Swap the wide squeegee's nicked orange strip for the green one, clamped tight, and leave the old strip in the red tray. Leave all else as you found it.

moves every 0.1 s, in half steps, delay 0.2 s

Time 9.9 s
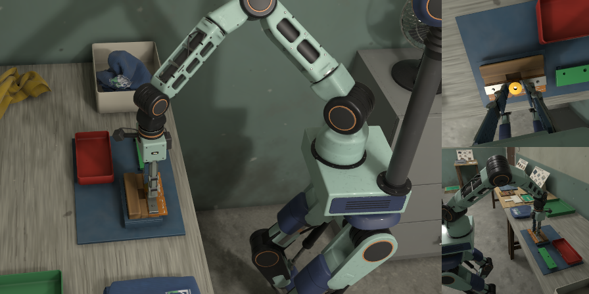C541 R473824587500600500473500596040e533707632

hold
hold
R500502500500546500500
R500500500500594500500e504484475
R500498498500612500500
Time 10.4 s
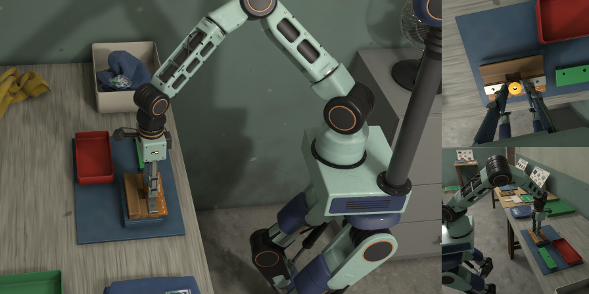C541 R473825587500600500496500600040e533706631

R500500498500612500500
R500500500502610502500
R500500500502612500500
R500500500500610500500
R500500500500610500500
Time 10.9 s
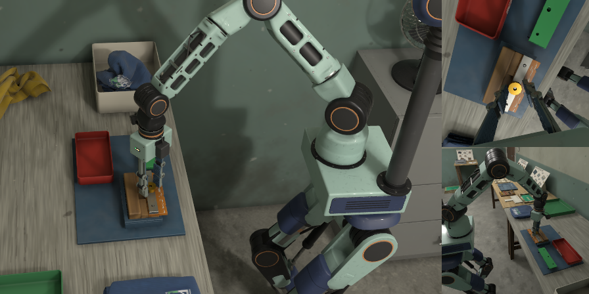C541 R473825587500600500585500553040e535701621

R500498500502610500500
R500498500502610500500
R500500500502612502500
R500500500500610502500
R500500500500610500500
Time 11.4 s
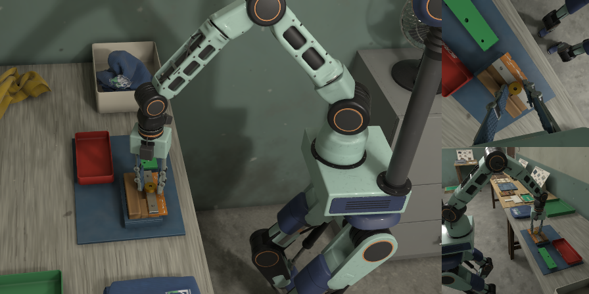C541 R473825587500600500588500453040e536697611

R500500500500610500500
R500500500502610500500
R502500500502612500500
R500500500500610500500
R500500500500610500500
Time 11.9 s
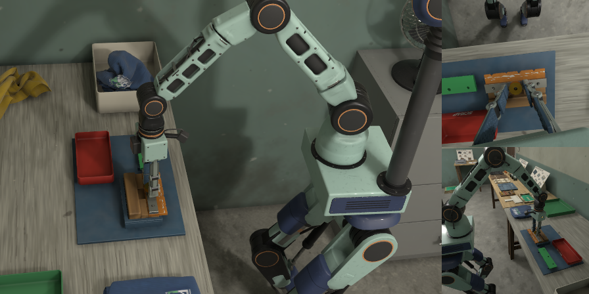C541 R473825587500600500503500400040e538696601

R500500500500610500500e504500473
R500500498500610500500
R500498500502610500500
R500498500502610500500
R500500500500610500500
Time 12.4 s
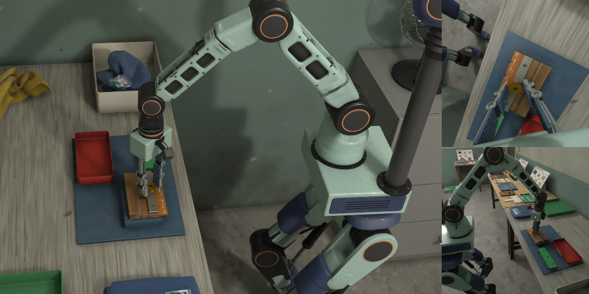C541 R473824587500600500421500439040e539696592

R500502502500610500500
R500502500502610500500
R500500498502610500500
R500498498500610500500
R500500500500612500500
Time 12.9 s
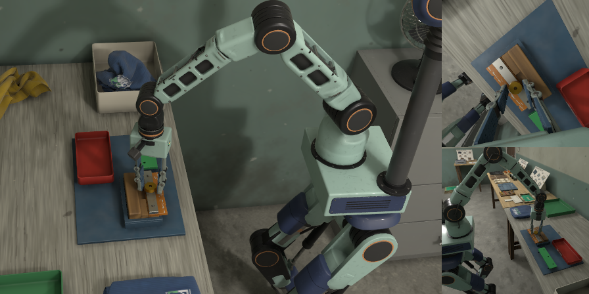C541 R473824587500600500411500546040e540697582

R500500502502612500500
R500500500502602500500
R500500500500562500500
R500500500500522500500
hold
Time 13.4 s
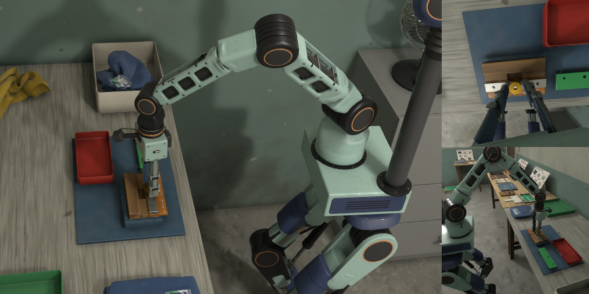C541 R473824587500600500471500596040e541700574

R500500500500500500480
hold
hold
hold
hold
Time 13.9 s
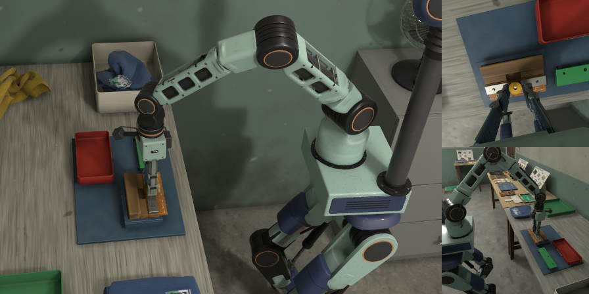C541 R473824587500600500473500596030e541700574

hold
R500500500500492500500
R500500500500454500500
R500502500500412500500
R500502500500394500500
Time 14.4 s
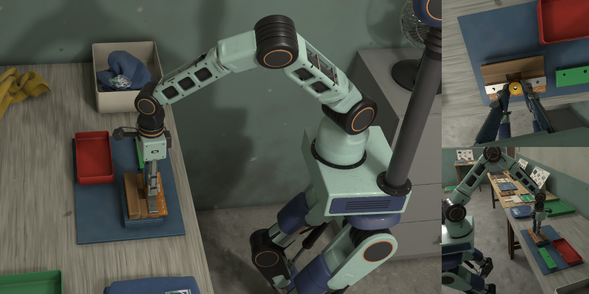C541 R473824587500600500451500587030e541699575

R500502500500390500500
R500502500498390500500
R500502500498390500500
R500502500498390500500
R500502500500388500500
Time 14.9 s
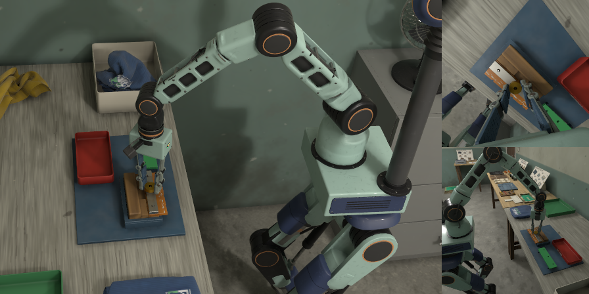C541 R473824587500600500401500513030e540697584

R500502500500390500500e495494543
R500502500498390500500
R500502502498390498500
R500502500498390498500
R500502500498390498500
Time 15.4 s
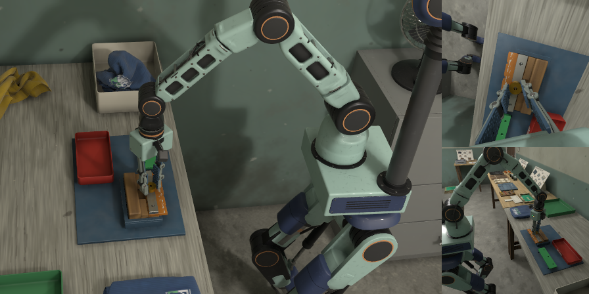C541 R473824587500600500447500415029e539696595

R500502500500390498500
R500502500500388498500
R500502500498388498500
R500502500498390498500
R500502500500392498500
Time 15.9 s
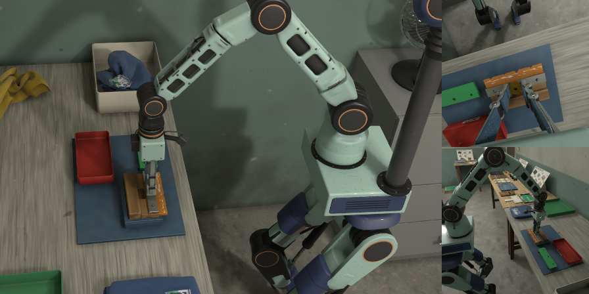C541 R473824587500600500538501407029e538696604

R500502500500392498500
R500502500498390498500
R502502500498390498500
R502502500500390498500
R502502500499390496500
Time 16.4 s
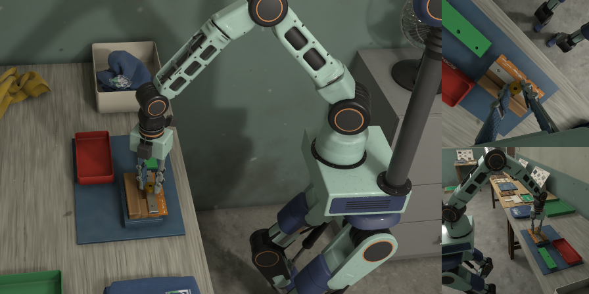C541 R473824587499600500600501495029e537698613

R502500500499392496500
R500502502500390498500
R502502502500390498500
R500500500500390498500
R502500500500390498500
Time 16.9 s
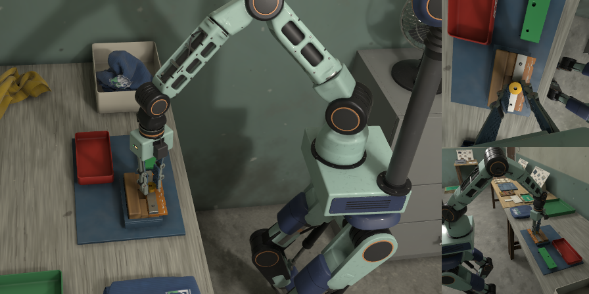C541 R473824587499600500563501577029e535701623

R502500500500390498500e491528542
R502500500500396498500
R500500502502430498500
R500500502502468498510
hold
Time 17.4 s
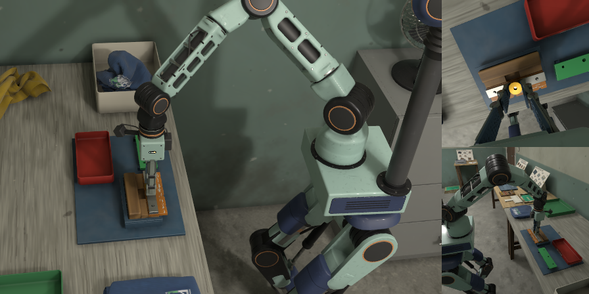C541 R473824587499600500475500597029e533707632

R500500500500498500500
hold
hold
hold
R500500500500546500500
R500500500500594500500
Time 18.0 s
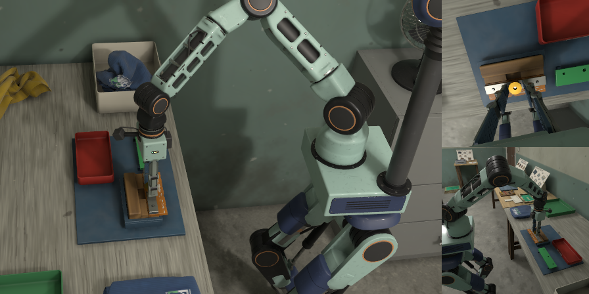C541 R473824587500600500473500596039e533707633

R502500500502612500500
R500500500502610500500
R500500500500610500500
R500498500500610502500
R500500500502612502500
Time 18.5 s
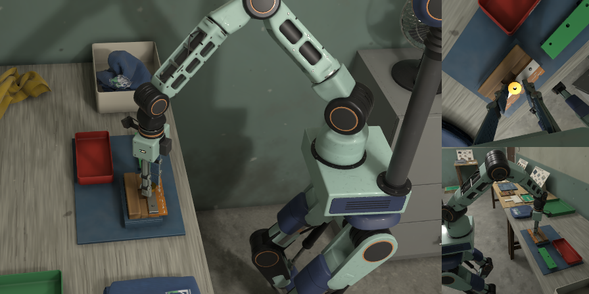C541 R473824587500600500555500583039e535702623

R500500500502612500500
R498500500500610500500
R500500500500610500500
R502500500500610500500
R500498500500612500500
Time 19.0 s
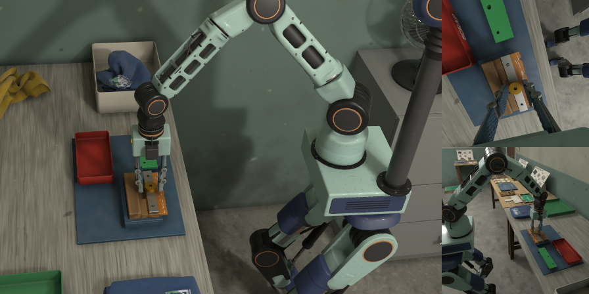C541 R473824587500600500600500494039e536698613

R500500500502610500500
R500500500502610500500
R500500498500612500500
R500500500500612502500
R500500500502608500500e503496471
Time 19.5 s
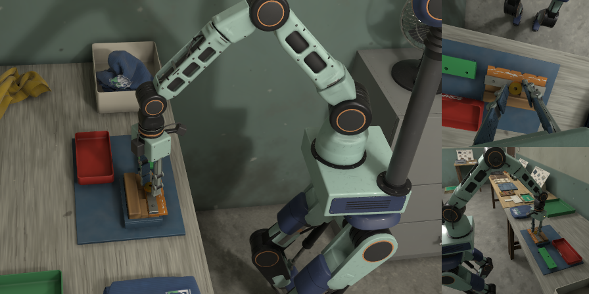C541 R473824587500600500544500410039e538696603

R500500500502610500500
R500500500500612500500
R500500500500612500500
R500500500500610500500
R500500500502608500500
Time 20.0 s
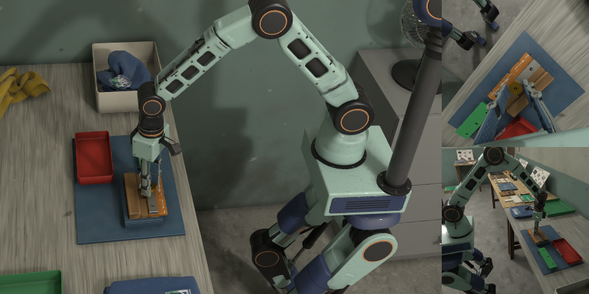C541 R473824587500600500444500417039e539695594

R500500500502610500500
R500500498500612500500
R500500500500610500500
R500500500502610500500
R500500500502610500500
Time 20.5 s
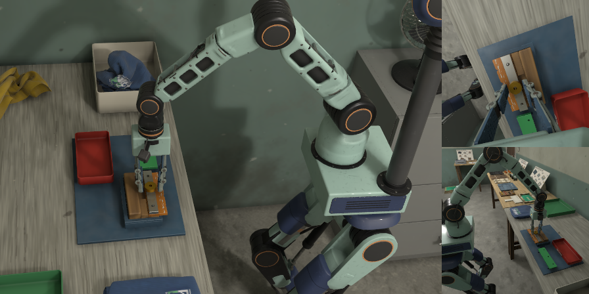C541 R473824587500600500400500507039e540697585

R500500500500612500500
R500500500500612500500
R500500500502602500500
R500500500502562500500
R500502500500522500500
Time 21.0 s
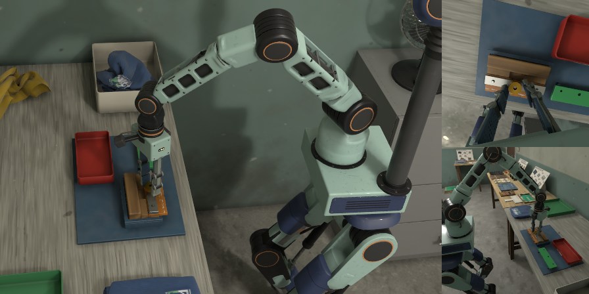C541 R473824587500600500456500590039e541699575

hold
R500500500500500500481
hold
hold
hold
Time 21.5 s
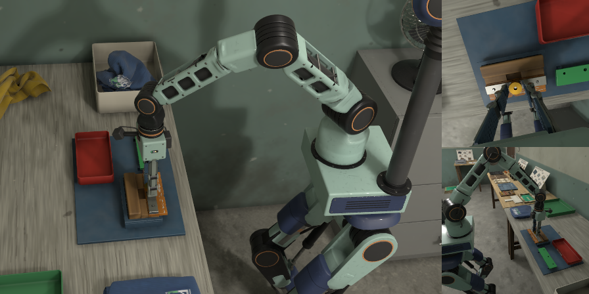C541 R473824587500600500473500596034e541700574

hold
hold
R500500500500492500500
R500500500500454500500
R500500500500412500500
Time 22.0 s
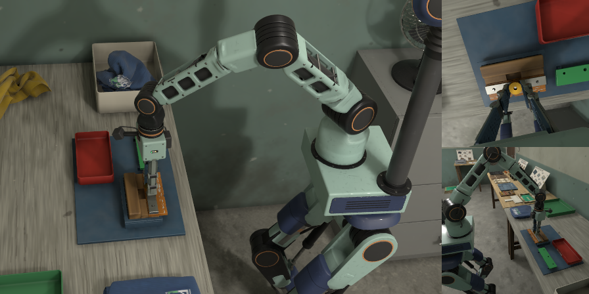C541 R473824587500600500471500596029e541700574

R500502500500394500500
R500502500500390500500
R500502502498390500500
R500502502498390500500
R500502502498390500500
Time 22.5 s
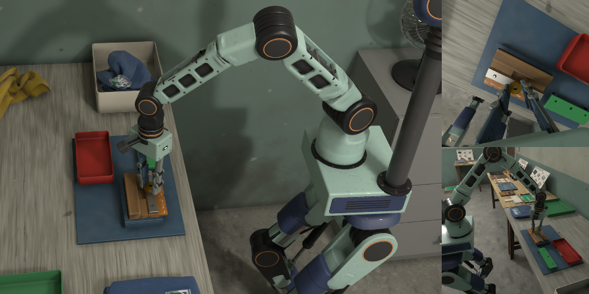C541 R473824587500600500410500543029e540697582

R500502500498390500500e495494543
R500502500498390500500
R500502500498390500500
R500502502498390500500
R500502502498390498500
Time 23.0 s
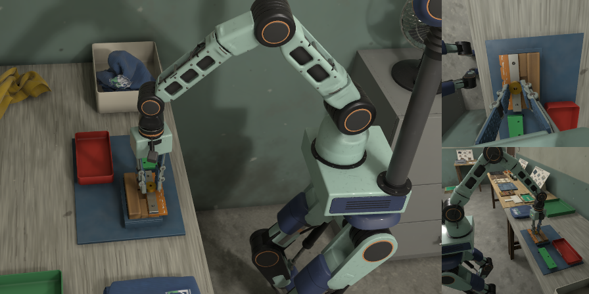C541 R473824587500600500417500444029e539695592

R500502502498390498500
R500502500498390498500
R500502500500390498500
R500502500498390498500
R500502500498392498500
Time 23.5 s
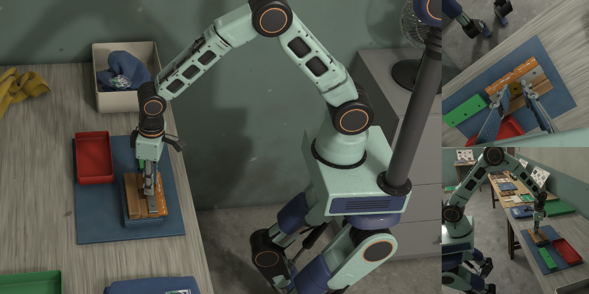C541 R473824587500600500507500400029e538696601

R500502500500390498500
R500502500500390498500
R500502500498392498500
R500502500498390498500e493512546
R502502500500390498500
